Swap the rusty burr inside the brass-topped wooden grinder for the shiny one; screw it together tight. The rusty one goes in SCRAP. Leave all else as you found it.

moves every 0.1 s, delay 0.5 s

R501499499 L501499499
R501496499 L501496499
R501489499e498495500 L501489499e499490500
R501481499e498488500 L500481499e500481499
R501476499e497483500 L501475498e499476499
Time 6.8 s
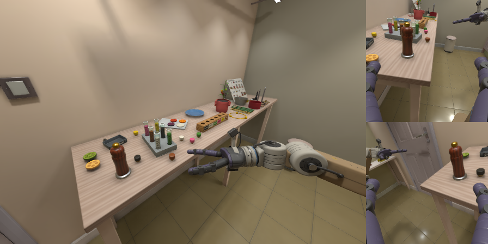C525 R506560322400507499502535594126t500426646i500574647e624560291 L398561276566510575575487436126t500575646i500426647e377586186 E481525

R500472499e497483501 L501472498e498476501
R500474499e497483501 L500474499e498477501
R501478499e498483500 L500478500e499478500
R501480499e498483500 L501479499e500479500
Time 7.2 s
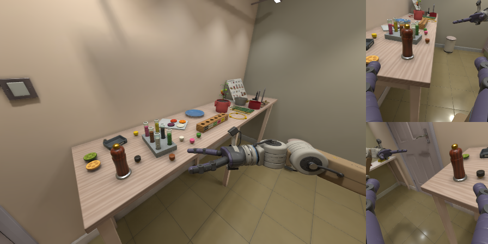C525 R506559322400507499502535594126t500426646i500574647e624561291 L398560276566510575575487436126t500575646i500426647e376586187 E481525

R501478499e498482500 L501478499e500478500
R500480499e498483500 L501481499e501479499
R500487499e498486499 L501487499e502482498
L500493499
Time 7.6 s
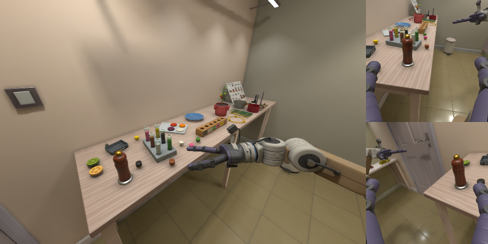C525 R506558324400507499502535594126t500426646i500574647e622563292 L397559277566510575575487436126t500575646i500426647e375585188 E481525

hold
R501499499
hold
L501498499
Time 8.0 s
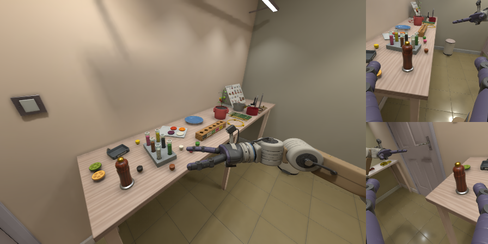C525 R505559325400507499502535594126t500426646i500574647e622564292 L397561278566510575575487436126t500575646i500426647e376585188 E481525

B500500501
B502497505
B505492514
B509487524
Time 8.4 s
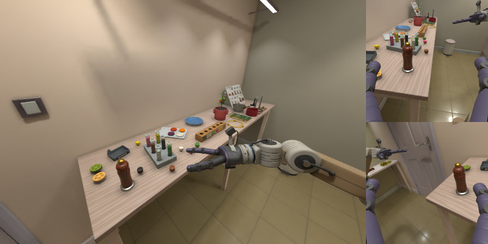C525 R505560325400507499502535594126t500426646i500574647e622565292 L397561278566510575575487436126t500575646i500426647e376585188 E481525

B512483533
B515479541
B519474550
B522470557
B525467564
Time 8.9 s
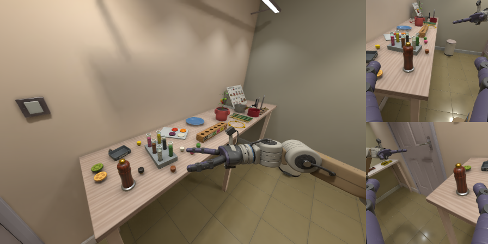C525 R505560325400507499502535594126t500426646i500574647e622565295 L397561278566510575575487436126t500575646i500426647e377585188 E481525

B527465569
B529462574
B530460578
B531460580
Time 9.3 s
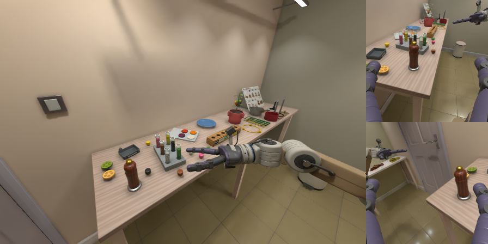C525 R505560325400507499502535594126t500426646i500574647e621565298 L397561278566510575575487436126t500575646i500426647e378585188 E481525

B532459581
B533458584
B532459581
B531459579
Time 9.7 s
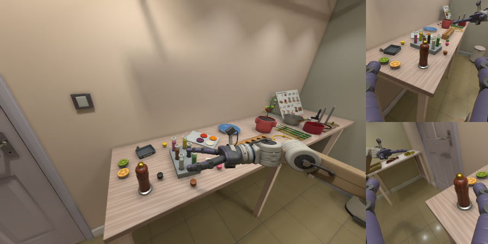C525 R505560325400507499502535594126t500426646i500574647e621565293 L397561278566510575575487436126t500575646i500426647e376585189 E481525

B530460577
B528464572
B526466568
B524469561
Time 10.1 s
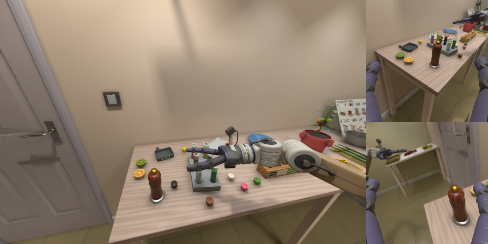C525 R505560325400507499501535594126t500426646i500574647e621565298 L397561278566510575575487436126t500575646i500426647e378585187 E481525

B520473552
B517476545
B514480537
B511485529
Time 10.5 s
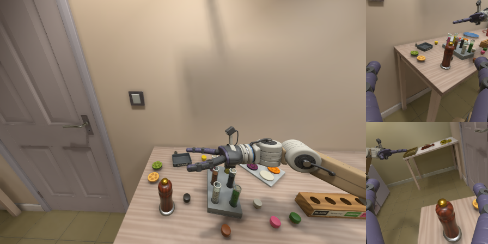C525 R505560325400507499501535594126t500426646i500574647e621565297 L397561278566510575575487436126t500575646i500426647e378585187 E481525

B507491519
B503495509
hold
hold
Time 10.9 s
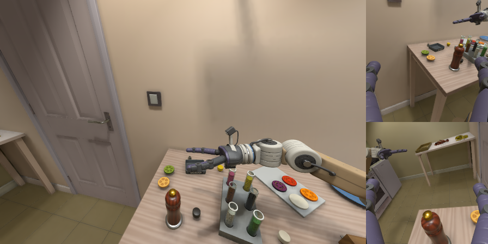C525 R505560324400507499501535594126t500426646i500574647e621564294 L397561278566510575575487436126t500575646i500426647e377585187 E481525

hold
hold
hold
hold
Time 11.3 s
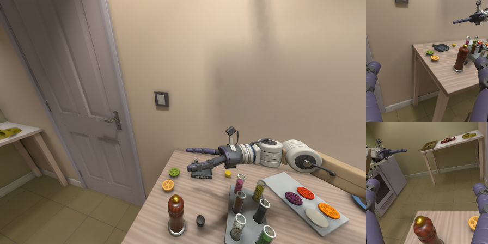C525 R505560324400507499501535594126t500426646i500574647e622564292 L397561278566510575575487436126t500575646i500426647e376585188 E481525

hold
E500512
E501539
E502572
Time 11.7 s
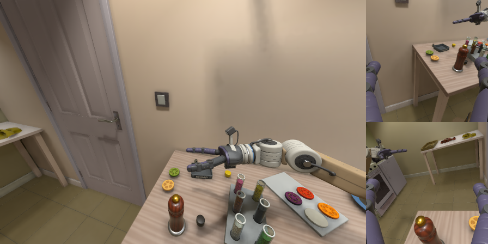C525 R505560325400507499502535594126t500426646i500574647e622564292 L397561278566510575575487436126t500575646i500426647e376585188 E481525

E503599
E504608
E503597
E502568
hold
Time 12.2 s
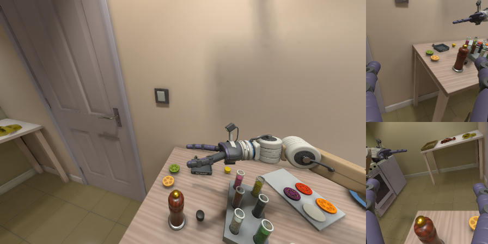C529 R505558325400507499502535594126t500426646i500574647e622563293 L397559279566510575575487436126t500575646i500426647e376583189 E481529

hold
hold
hold
hold
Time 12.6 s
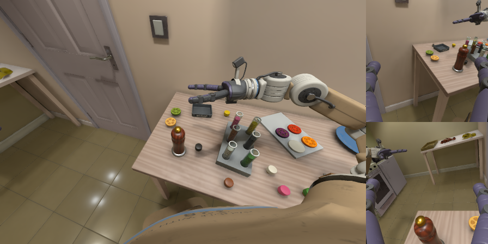C552 R507550331400507500503535594126t500426646i500574647e622555297 L398552285567510574575487435126t500575646i500426647e375576196 E482552

hold
R500499499496500499500t500502500i500498500 L503500500502501503500t500498500i500503500
R500500498492501498500t500512500i500488500 L507502501504502506500t500488500i500512500e498496496
R500500498489501497500 L510504502506503510500t500488500i500512500e498493492
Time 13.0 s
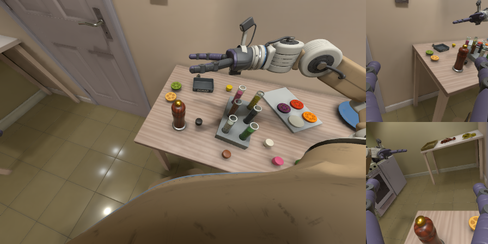C559 R507548333400507500503535594126t500426646i500574647e622553299 L398550288567510574574487435126t500575646i500426647e375574198 E482559

R500499498487501496500t500510499i500489499 L512505502508503512500t500490500i500511500e498495495
R500500498485502495500t500507499i500490499 L513507503509504513500t500493500i500511500
R499500497483503495500t500506500i500489500 L515508504510505515500t500494500i500511500
R499500497482503495500t500505500i500488500 L516507504511505516500t500495500i500510500
R499500497482503495500t500506500i500487500 L516507504511505516500t500494500i500504500
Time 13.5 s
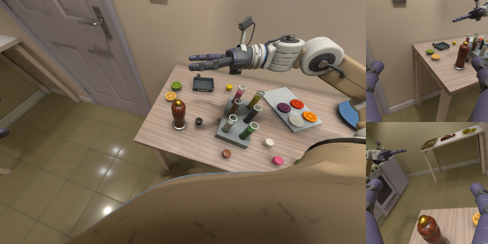C559 R507549333400509501504542590116t500433647i500566647e622553299 L400551289568511573574494433116t500567647i500434647e375573198 E482559

R499500497482503495500t500507500i500488500 L516508504511506515500t500493500i500503500
R499500497482504494500t500508500i500488500 L515508504511506515500t500500501i500506500
R499500497482505494500t500508500i500488500 L515507504511506515500t500489500i500526497
R499500497482505495500t500508500i500488500 L515507504511506515500t500498500i500500499
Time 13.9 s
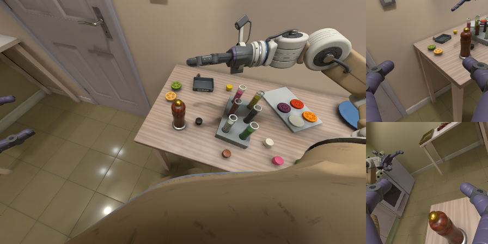C559 R506549332401516501511562578094t500443646i500553647e622552301 L405554291569516570568518429093t500557646i500447647e374572197 E482559

R499500497483505495500t500508500i500489500 L515507504511506514500t500497499i500500501
R499500497483505495500t500509500i500495500 L516507503511507514500t500503499i500487501
R499500497483506494500t500512500i500496500 L516508503511507514500
R499500497482506494500t500512500 L516508504512507514500t500501500
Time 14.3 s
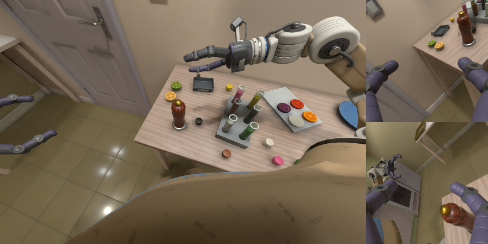C559 R505550331403526501522581555067t500453646i500537647e619550304 L413559293571521567552547429076t500551647i500458647e373571199 E482559

R499500498483506495500t500503500i500494499 L515508504512507514500
R499500498483507495500t500512497i500479493 L515507504511508514500
R499500497483507494500t500504499i500494499 L516507504511508514500
R499500497483508494500t500514497i500487496 L515508504512508513500
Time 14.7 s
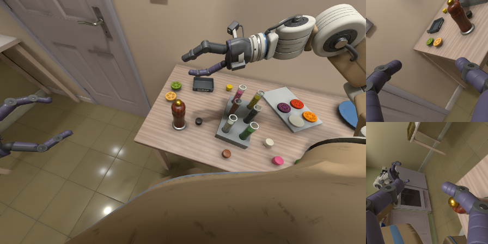C559 R505551330406533501532590530047t500464646i500528647e617549308 L420563295573526563533568434078t500549646i500454647e371570202 E482559

R499500497483508495500t500498502i500512504 L515508503512508513500
R499500497483508495500i500511503 L516507504512509513500
R499500497484508495500 L516507504511509513500
R499501497484509494500 L515507504511509513500
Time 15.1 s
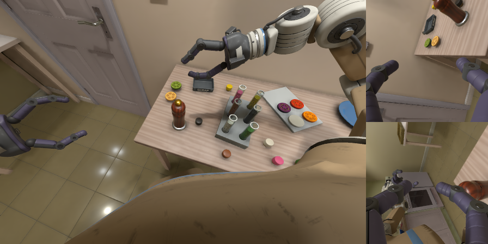C559 R504552330408540501540592506024t500475645i500516644e615548310 L425566297574530560513581443080t500549646i500452647e370569205 E482559

R499501497484510494500t500499500 L515508503512509513500
R499500497485510495500 L515508503512509512500
R499500497485510495500 L516508504512510512500
R499500497485510494500 L516507504512510512500
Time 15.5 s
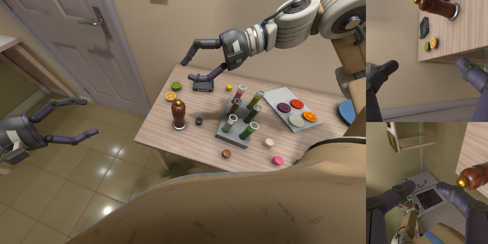C559 R503553329412548500546585476032t500475646i500524646e610545315 L433571299575535556487591461080t500549646i500452647e370569212 E482559

R499500497485510494500e491486508 L515508504512510512500
R498500497485510495500e495485505 L515507504512510511500
R499500497485511495500e495482505 L516507504512510511500
R499500497485512495500e494484505 L516508504512510511500
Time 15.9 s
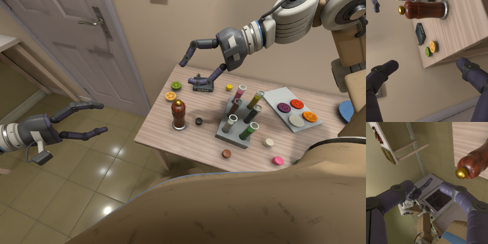C559 R503554328416555501547573450035t500474646i500525647e606542318 L439575301576539552466592481080t500549646i500452647e371571219 E482559

R499500497486512495500e494484505 L515508504511511511500
R498500498486512494500 L515508504512511511500
R498500498486512494500e491485505 L515507504512511511500e504499518
R498500497487512495500e494484503 L515507504512511510500e502496517
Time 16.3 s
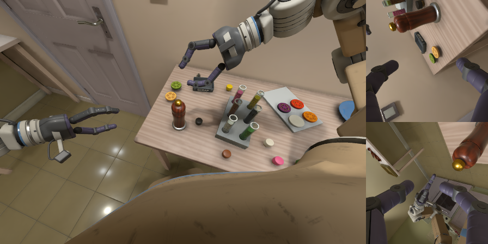C559 R502555327422562500543555428035t500474646i500525647e604536320 L446579304577543547450586503080t500549646i500452647e373573227 E482559

R499500496487513495500e494484502 L515507504512511510500
R499500496487513494500e492483503 L516508504512511510500
R498500497488513494500e490483503 L516508503512512509500
R498500498488514495500e492485502 L515508504512512509500
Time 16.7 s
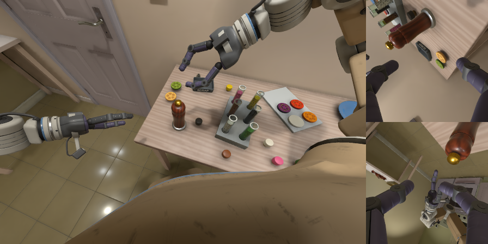C559 R502556327427568500532534412035t500474646i500525647e601530322 L452583306577548543439574527080t500549646i500452647e375573234 E482559

R499501497488514495500 L515507504512512509500
R499500497488514495500e490486501 L516507504512512509500
R498501497488514494500e490484501 L516507504512513509500e506494517
R498500497489515494500 L515508504512513509500e504491516
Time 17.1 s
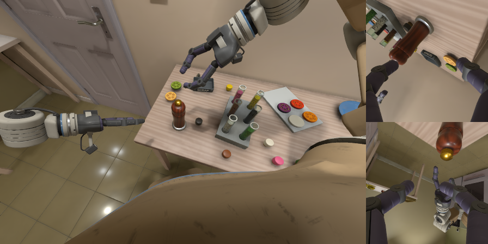C559 R501556326433574500516514402035t500474646i500525647e598522323 L459587308577551538436558550080t500549646i500452647e378573241 E482559

R498500497490515495500e490487501 L514508504512513508500
R498501497490515495500 L515508503512513508500
R499500497490515495500e489487500 L515507504512513508500
R499500497490515494500e490482498 L515507504511513507500
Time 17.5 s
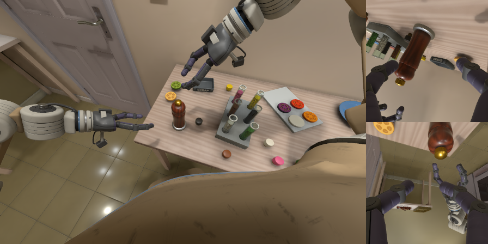C559 R500557325439579500495496400035t500474646i500525647e594516323 L466591310577555533441539571080t500549646i500452647e382573249 E482559

R498500497490516494500 L514506503510512506500
R498500497491516495500e488487499 L511505502509510505500
R498500496491516495500e489486498 L509504502508508504500
R498500496492516495500e488489499 L507503501506506503500
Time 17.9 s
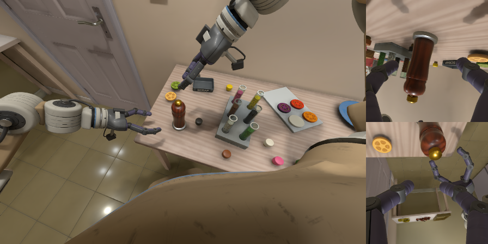C559 R500558325446584500472482406035t500474646i500525647e590511324 L472595312576559528454518587080t500549646i500452647e386571255 E482559

R498500497492516495500e486491499 L504501500503503502500
R498501497492517494500e487488498
R498501497492517494500
R498500497493517495500e486490498
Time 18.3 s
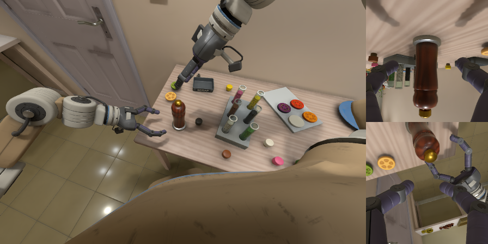C559 R499559324452588500451474417035t500474646i500525647e586506323 L477598313575561525466504594080t500549646i500452647e389571259 E482559

R498501497493517495500e487488496
R498500497493517495500 L500499499
R498500497494517494500
R498501497494517494500e485490496
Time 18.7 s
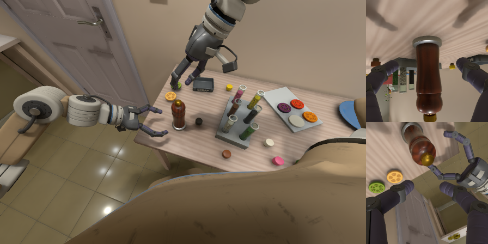C559 R498560323460592500428469438035t500474646i500525647e580499322 L478598314575562524470500595080t500549646i500452647e391571261 E482559

R498501497495517495500e486487493
R499500497496518495500
R499500497495518495500e484493497
R498501497495518495500e484490494
